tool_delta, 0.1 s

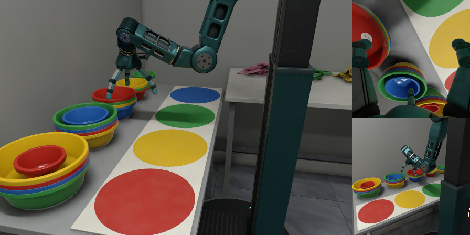R -177 342 1023, 0 100 0, 29 0 -96, 148, tips 0 -95 146, 83 48 145, -83 48 145. Base. Camera 495, 0 40 91, 100 1 0

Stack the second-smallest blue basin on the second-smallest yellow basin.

R454514500500500500500t500501501i495497503m505497503 B500500500
